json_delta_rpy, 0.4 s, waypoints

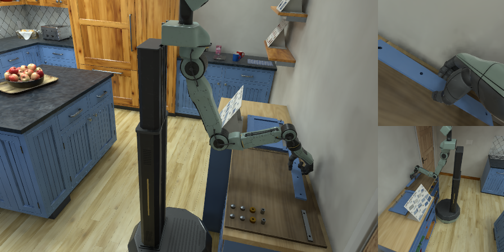R 677 -13 70, -7 10 -99, 99 -11 -8, 44, tips 21 23 149, 31 86 150, 9 85 150, -13 51 67. Base. Camera 179 -1194 912, -8 87 -48, 99 12 6

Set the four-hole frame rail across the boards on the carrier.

{"arm": {"position": {"x": -1.2, "y": 72.7, "z": 38.5}, "rotation": {"roll": 0.0, "pitch": 0.1, "yaw": 0.3}, "grip": 0.25, "thumb": {"thumb_x": 2.3, "thumb_y": 34.0, "thumb_z": -9.2}, "index": {"index_x": -1.3, "index_y": -13.9, "index_z": -3.1}, "middle": {"middle_x": -1.3, "middle_y": -21.8, "middle_z": -8.1}, "ring": {"ring_x": 0.0, "ring_y": 0.0, "ring_z": -0.1}}}
